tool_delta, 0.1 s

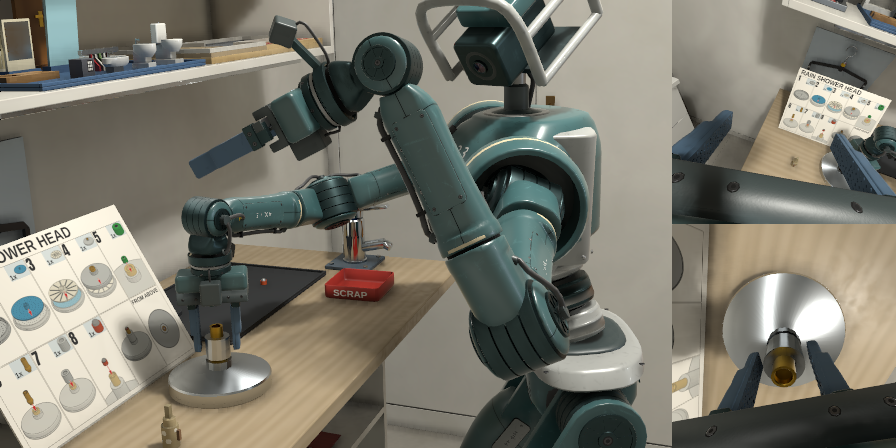R -214 528 1306, 0 100 0, 100 0 6, 51. L -130 160 945, -87 44 23, 25 -3 97, 110. Base. Camera 606, -1 25 97, 100 4 0

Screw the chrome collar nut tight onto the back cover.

R500500499501501444500 L500500500 B500500500
